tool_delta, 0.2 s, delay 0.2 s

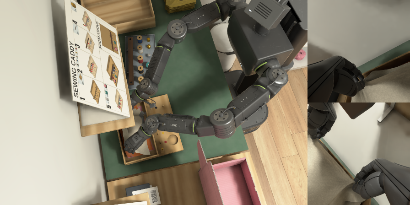R -209 1397 477, -34 92 -19, -80 -39 -45, 1, tips 13 36 103, 18 48 105, 4 51 104, -11 46 102, -23 48 91. L -171 1397 316, -22 96 -17, 78 28 57, 0, tips 14 -37 102, 18 -49 104, 4 -50 104, -11 -48 103, -23 -49 92. Base. Camera 1458, -4 93 36, 100 4 0

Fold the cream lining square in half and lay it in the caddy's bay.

R499503505498499500499t500505498i500496499m500499499r500500500l500500500 L501496505502501501501t500496498i500503499m500500500r500500500
